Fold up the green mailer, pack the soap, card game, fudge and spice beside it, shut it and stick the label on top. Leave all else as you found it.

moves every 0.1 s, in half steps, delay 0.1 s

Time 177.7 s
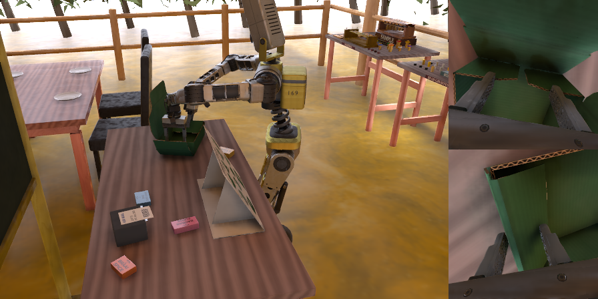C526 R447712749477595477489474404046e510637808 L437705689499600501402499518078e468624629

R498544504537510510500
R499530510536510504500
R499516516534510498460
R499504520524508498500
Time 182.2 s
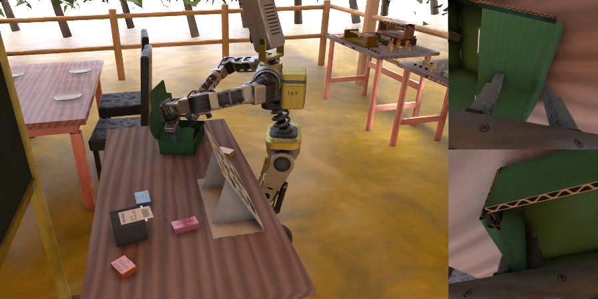C526 R448721753470595506483501401008e504639802 L437702693504590544484544411056e474629612

L504546500474496526492
L502542498468496524500e479474551
L500546498467494522495
L498548496470492524500
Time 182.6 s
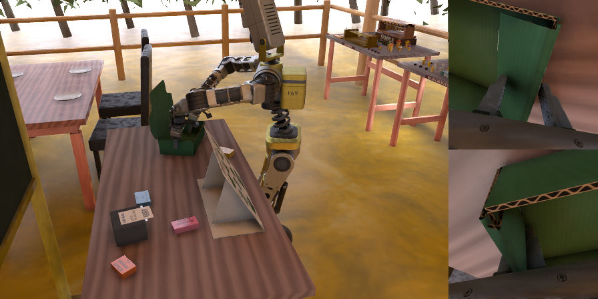C526 R448721753470595506484501401008e504639802 L438712694485594529479526406046e471626619

L498544496470490524497
L497532490469490516500
L495518486468490508490
L493508482476492506461
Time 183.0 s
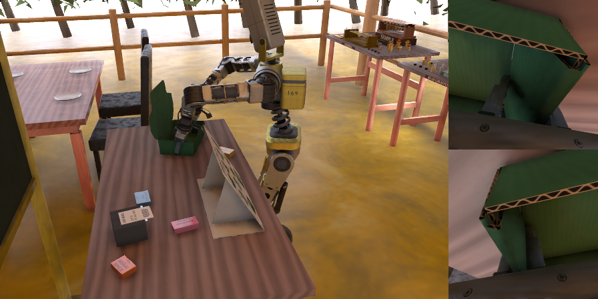C526 R448721753470595506484501401008e504639802 L438720693470595506484501401039e468627632

L497504486486496503500
L502504494492498501500e500512502
R499496488504502500500 L497504492492496501500e500518502
R499496490 L498504494494496500500
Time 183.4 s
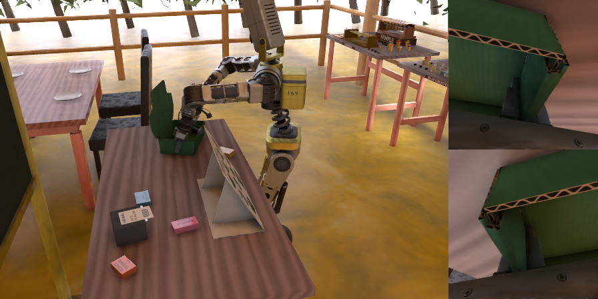C526 R448721754470595505484500401008e505639803 L437720690468595502484497401009e468627631

L498502498498500500500
L500502500498500500500
hold
hold
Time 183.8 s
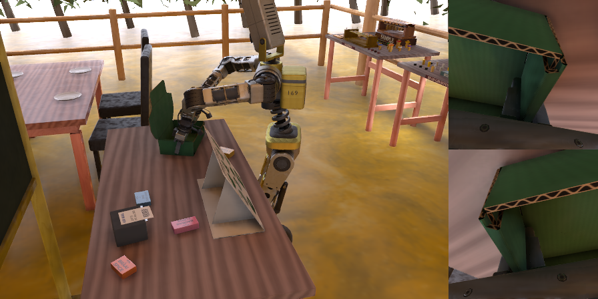C526 R448721754470595506484501401008e505639802 L437721689469595505484500401008e469629628

R494506498503500510509 L500502500498498500509
R488514499503500518500
R490522501507502522500
R492532503511504519509
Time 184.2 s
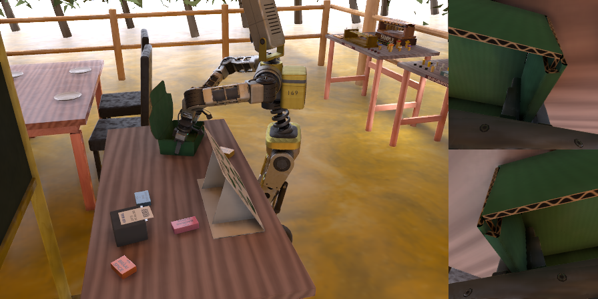C526 R447721753464593506484500401009e505640803 L437721689469595504485499401009e468629628

R496538504515506511500
R500542504518508505500
R500542506522510503500
R496504500500500500500 L496504500
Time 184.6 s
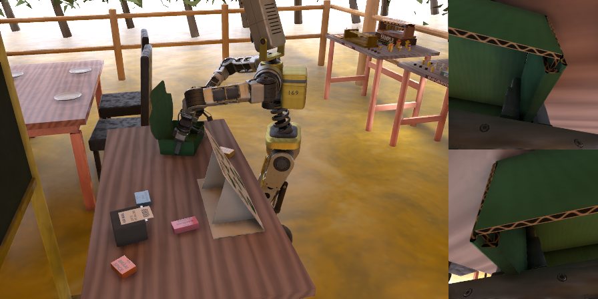C526 R446721754460591510484503401010e505641802 L437721689469595504485499401009e468629628

R496504500498500500509
R494504500504500502497
R498508500504502502509
R500508500504502502497
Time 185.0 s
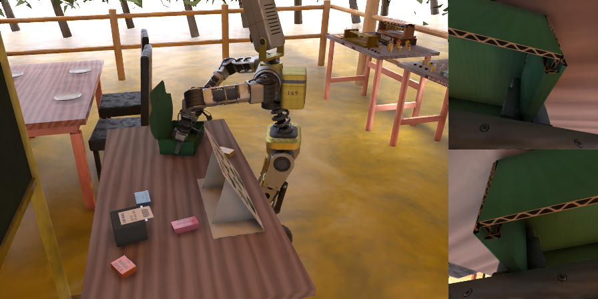C526 R445721754460591507485501401009e505641803 L437721689468595504485499401009e468629628

hold
L496508500502500504500
R500508502504502500500 L490514503503502512500
L488522503501502518500
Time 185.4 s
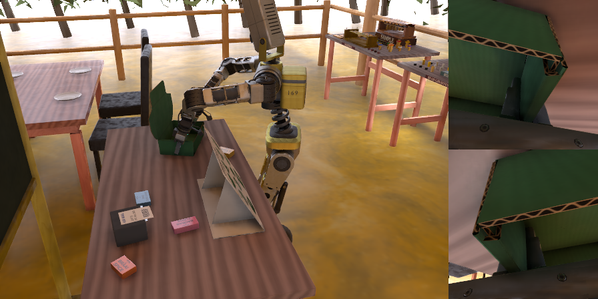C526 R445721754460591507484501401009e506641803 L437721689466594505485500401009e469629628

R500508502504502500515 L490530501499500516500
R504506502506502498500 L496536498493496512509
R508502501508506493500 L498538496485494509500
R508502501507506489500 L498540494480490507500
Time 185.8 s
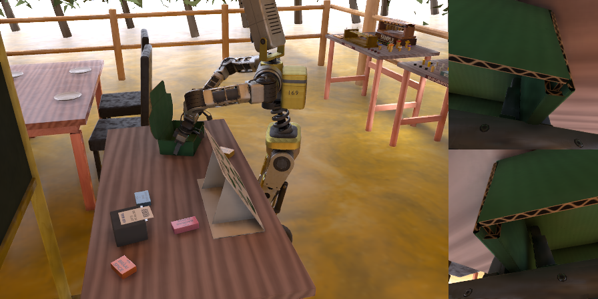C526 R446721754461592509484503401024e505641802 L435721689459591505484498401010e469631628

R502498506507506489500 L498542496481488509500
R498498506505504492500 L498542496481488509500
L497542490482492507513
R494502498 L497542488
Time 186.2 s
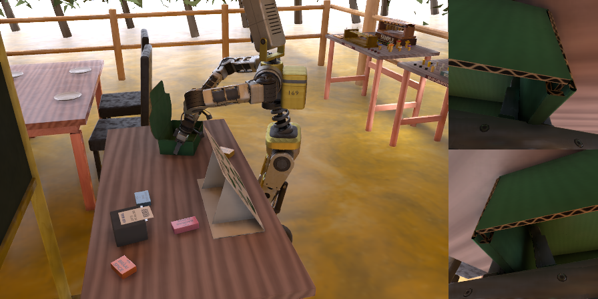C526 R447720754467593515480508402024e503640800 L435722689459591499486493401024e468631631

L497540492487492509500
L498538494489492511500
L498534496
L500518498498496500500e499504512
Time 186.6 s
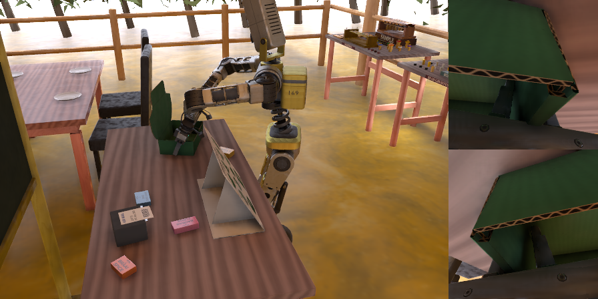C526 R447720754467593515480508402024e503640800 L435722689458591495488489401024e468631633

L504496500503500488500
L502486500505502488500
L498486500
hold
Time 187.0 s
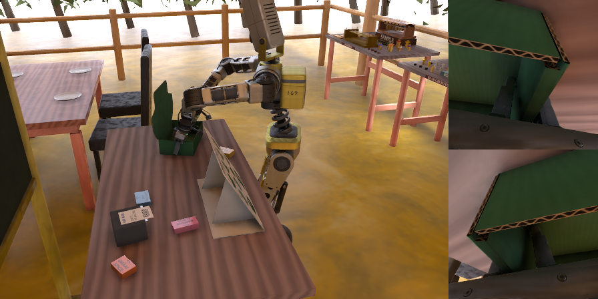C526 R447720754468593515480508402024e503640800 L436720689467594499485494401024e468629631

hold
hold
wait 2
R502502502
hold
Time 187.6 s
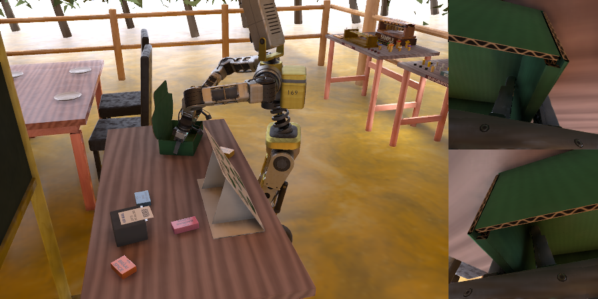C526 R447720754468593515480508402024e503640800 L436720689466594499486493401024e468629630

hold
R500498500500500500504 L500496500500498500504
R498478500498502498500 L500470500502486500500
R496450500498504496500 L498438498504472500500
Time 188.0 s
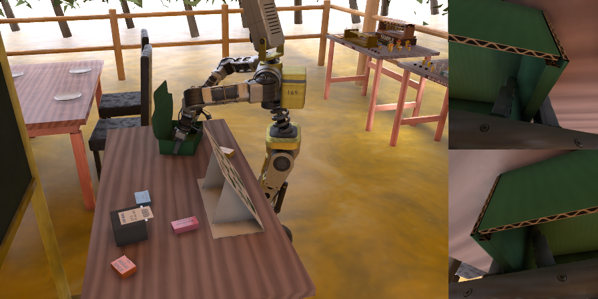C526 R447720754468593515480509402028e503640800 L436719689466594498486493401028e468629631

R496422500496506494500e499456510 L497408490506456502500e501452486
R500408494493510492500e499448508 L497396478508442501540e507444480
R516412473493512490500 L489416449508436501540e512456465
R537430447493514488540 L481448417508434501520
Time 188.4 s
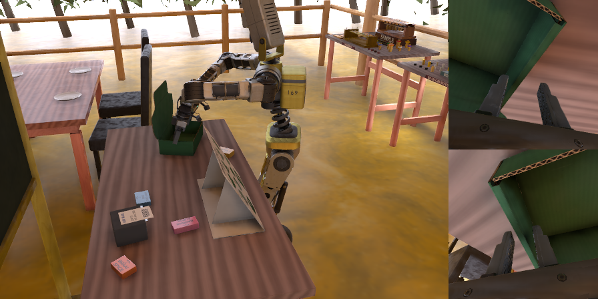C526 R446705754472595513476506403028e503632802 L435701687466594492518498402059e469620627

R553464426493512488540 L473482394508438501500
R563496418493512488540 L470504382508442501500
R568514413493510490540 L470516376508442501500e531508430
R568516413493510490540 L470516376508444501500e532508438
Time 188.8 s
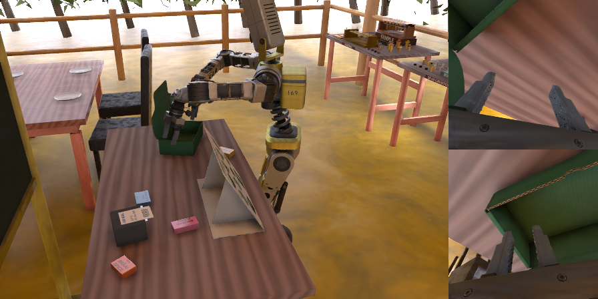C526 R457696740481598510467503406028e499629798 L430695665471594483561504421079e474618613

R568516413493510490540 L470514376506444502500e531512446
R566516413493510492531 L472516376506444502500e531516450
R566516413493510492500 L472516378506444502500e529512458
R568516413493510490500 L470514380508444501500e526512466
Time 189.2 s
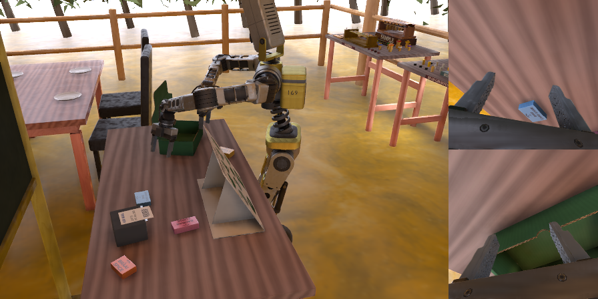C526 R472699721488599507460501408077e493633787 L424699638479595477588509454079e481620600

R568516411493510490500 L470514380508444501500e520514475
R566514413493510492500 L472514380506444502500e515512483
R561514420493508492500 L472514384506446502500
R554512430495508492500 L473512396506452502500
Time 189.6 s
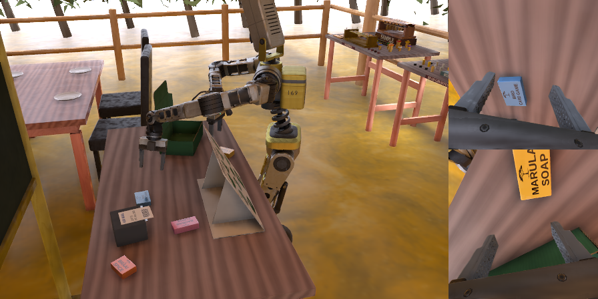C526 R488702702495600503453500412077e489639772 L418702611488596476599511496079e486623595

R542510445496506494500e495514450 L481510417504462502500
R530506462496504496500 L486506443502474502500
R515504481 L492502470500486502500
hold
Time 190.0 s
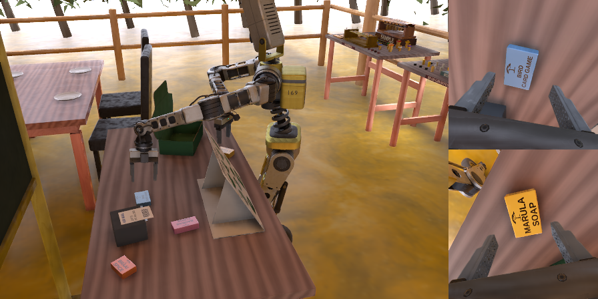C526 R497704690499600500449500414077e488643761 L414704592495597477596511525079e485627596

hold
hold
R500500500
hold
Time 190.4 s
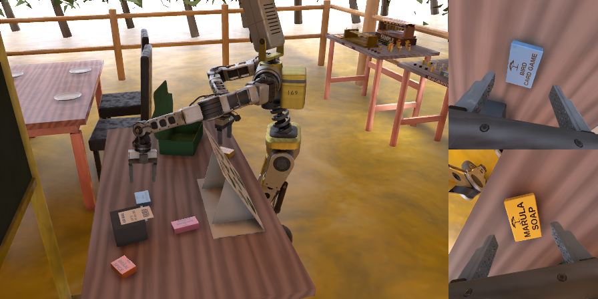C526 R498705689499600500449499414077e488643760 L414704591494597477595512527079e485627596

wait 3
R498514500500500500497 L500516496500500500497
R498530500500502500496 L498532494500500500496
R498548500500502500497 L495546490500500500497
R498558500 L495554488
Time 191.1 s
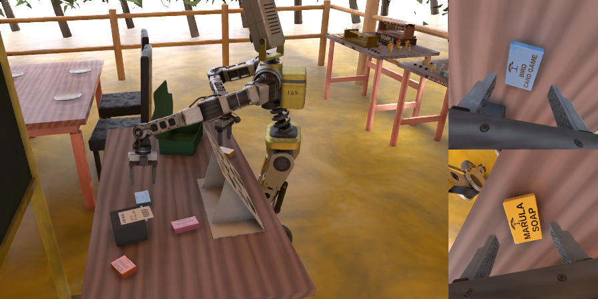C526 R498708689499600500449500414073e488645760 L414707591495597477595512527075e484629597

R498556500500500500497 L497556486500500500497
R500550500 L497550488
R500538500500500500497 L497538492500500500497
R500526500 L500526494
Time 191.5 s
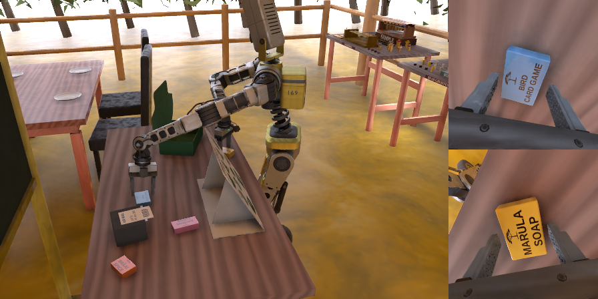C526 R497720689500600500448500414068e490651759 L413719588495597477595512527070e482636601

R500514500500500500497 L500512498500500500497
hold
R500500500500500500497 L500500500500500500497
hold
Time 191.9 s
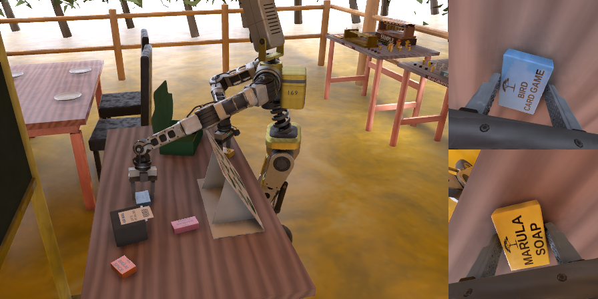C526 R497723689500600500448500414062e491653759 L413722588495597477595512527064e481638602

R500498500500500500497 L500500498500500500497
hold
R500500500500500500497 L500500500500500500497
hold
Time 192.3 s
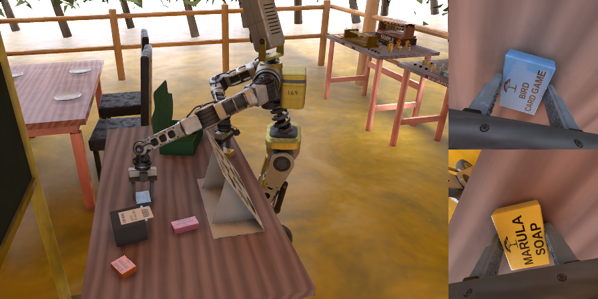C526 R497723689500600500448500414056e491653759 L413722587495597477595512527058e481638602

R500500500500500500497
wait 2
R500500500500500500496
R500500500500500500508
R500498500 L500496500
R500480500 L500470500e503474490
R498458500e490472503 L502442504500502500500
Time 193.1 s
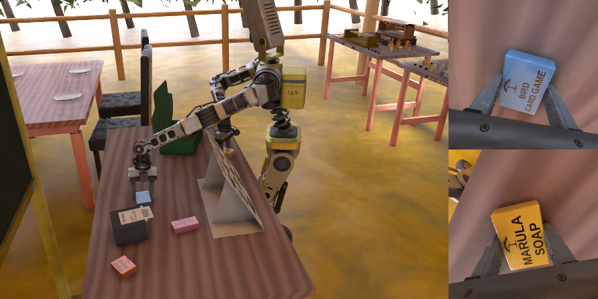C526 R497723689500600500448500414053e490652759 L413721587495597477596512527058e481636601

R495436508500498500500 L510426523502520496500
R489424517500492500500 L517426547503544490500
R480430529500474500500 L525442573505568484500
R473444540500454500500 L532462588507584480500
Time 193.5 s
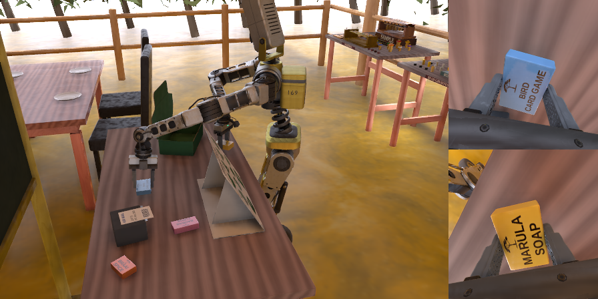C526 R496711691499600500451500413054e489646762 L415708593494598479599508512058e485628596

R465454550502444500500e502476526 L534474596507592482500e509480489
R461458555502442500500e506458556 L536476598507596484500e508480497
R460460559500442498500e508450558 L537476600509596485500e502486496
R458464559500442500500e514458557 L537474600509594487500e498488504
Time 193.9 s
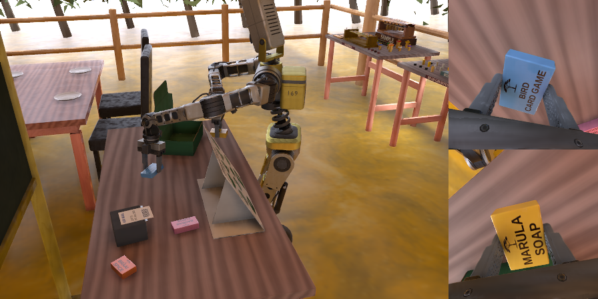C526 R489700701500600500487500401054e488637772 L422701613496599487585496447058e487624593

R456472557500442500500e515472551 L536476598509594489500e494488506
R454478559500442500500e519480551 L534476598509596491500
R452484559500444500500e519480543 L535478600510596493500
R450488559500442500500e518488537 L533480602510596495500
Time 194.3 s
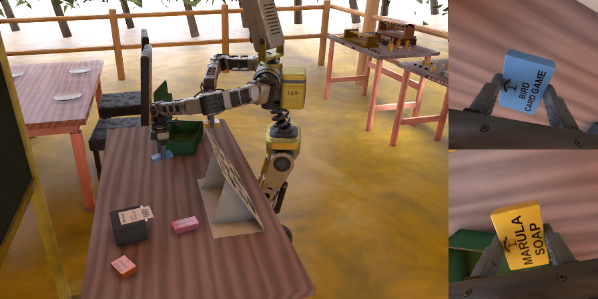C526 R478693715500600500535500406054e493629787 L430695637498600497519498402058e485620596

R448494560502442500500e518492535 L527484602510596499500
R446498560502442502500e518496531 L525488603512596501500
R446498560500442502500e516496525 L521492605512596503500
R446500560500442500500e516494525 L519496605512596505500
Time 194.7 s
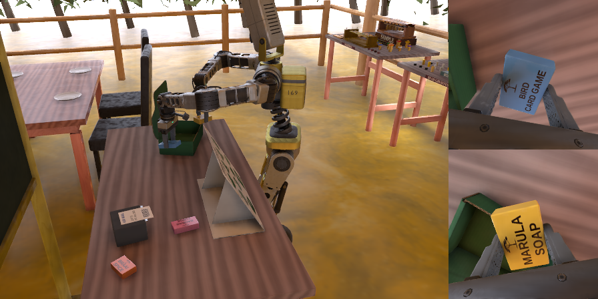C526 R466691728500600500571500430054e497628794 L436691660500600507449505414058e479620603

R446500560500442500500 L517498605512596507500
R446498558500444500500 L515494605513594509500
R453498553500450500500 L515496599513588511500
R461500545500456502500 L514498591513580511500
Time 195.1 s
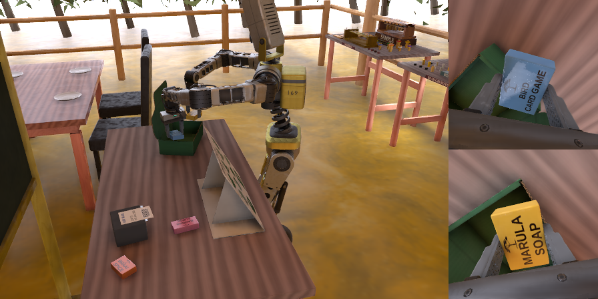C526 R454692741500600500594500465054e499628797 L439691683502599515405506470058e473623614

R470500532502466502500 L511498569509564509500
R477500524502476500500 L507496548507544508500e490502529
R489498511500488500500 L504498524504522504500e495494516
Le498500504
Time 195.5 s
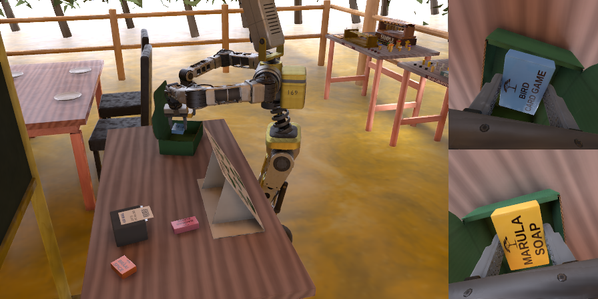C526 R448692747500600500599500486054e499628797 L441690696503598520400501510058e470624621

R500498500 L500500500
hold
hold
hold
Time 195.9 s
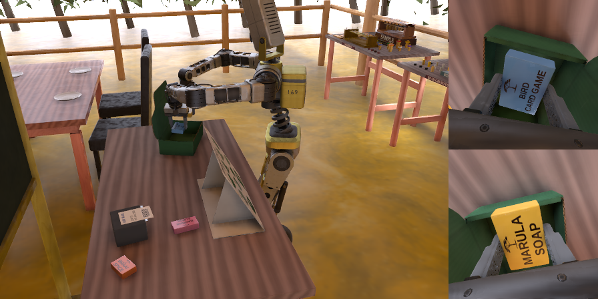C526 R448692747500600500599500487054e499628797 L441690697503598521401500513058e470624621

R493504478 L497504520
R483514457 L495514542
R479536447 L493538553
R479558449 L493562547
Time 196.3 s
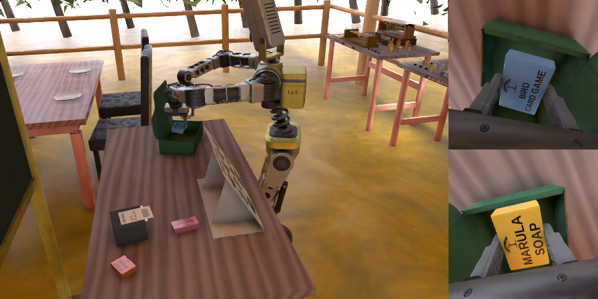C526 R446693743500600500599500487054e497629794 L441692701503598521401501513058e469625626

R488580469 L496582528e495540540
R495590488e495540478 L499590510500502502500e500540524
R500586500 L500584500e503540514
R500572500 L500572500
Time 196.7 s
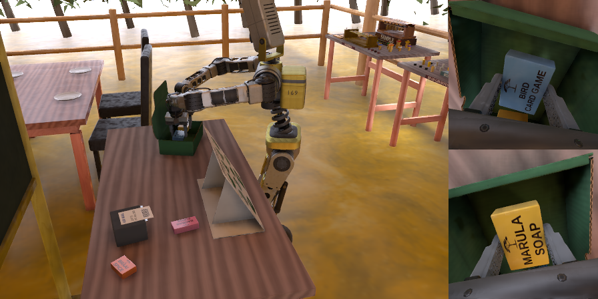C526 R443710736500600500599500487054e493637785 L440709708503598520401500513058e468634635

R502554500 L500552498
R500536500 L500534500
R500516500 L500516500
R500504502500500500519 L502506500500500500519
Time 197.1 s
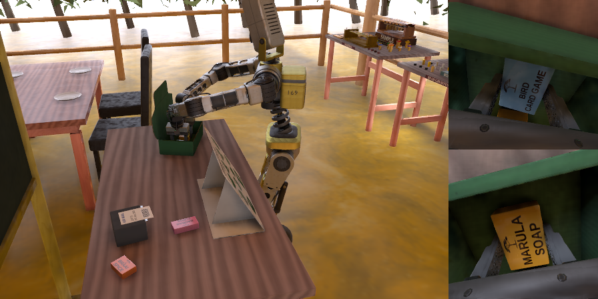C526 R443722736500600500599500487054e493644782 L439721708503598521401500513058e469640637

hold
hold
hold
R500496500 L498492500
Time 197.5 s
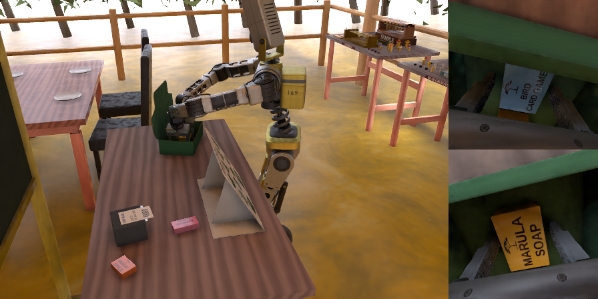C526 R443723736500600500599500487073e493644782 L440722708503598521401500513077e469641637

R500480500 L498466500
R500460500 L500436498
R500436500 L502404496e495446478
R502420498 L503386492500494500522e496434474
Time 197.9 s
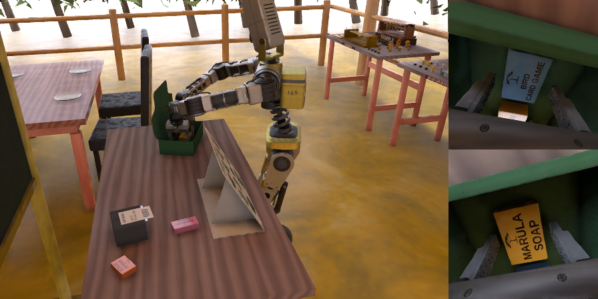C526 R443717736500600500599500487073e493640784 L440712708503598521401500513077e468634634

R502410498 L501394480504470504500e503436454
R504410496500498500537 L502412468509444509500
R509410489494496500500e503454516 L503424456509430511500
R515408483490496501500 L503424450511424511500
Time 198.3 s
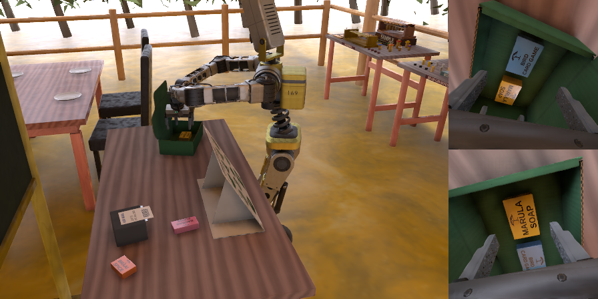C526 R444700735499600500599500488088e493633787 L440692704494597523400496491099e469624625

R519410479486494501500 L503428448511422513500
R518414475486494499500 L500430444511422513500
R512416467486494499500 L496434440511422511500
R505420454486494501500 L494438434511422511500
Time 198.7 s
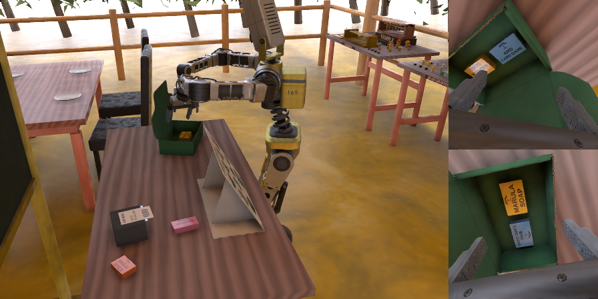C526 R447680731499600490600500491110e495624791 L441676692471593521422489438099e475614612

R498426440486492501500e488470475 L489442429511422513500
R490432435486494501500e484470463 L485444423511422513500
R485436431486494501500e481474455 L485446421511424511500e525474476
R486438433486494501500 L487446423511424511500
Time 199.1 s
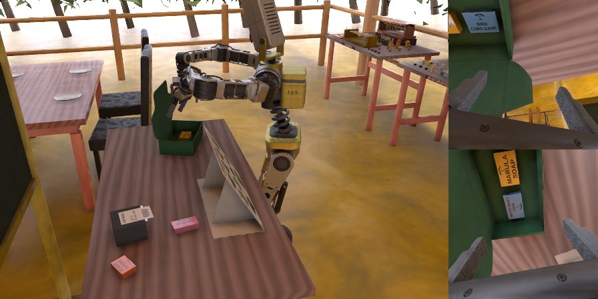C526 R447662717499598479600500497110e492617783 L438661674452588503478491403099e482608602

R488444439488494501500 L489448427509426511500
R491454449490496501500 L492454432509432511500
R492466462492498501500 L494464446507448510500
R494476474494498500500 L496474462504464506500
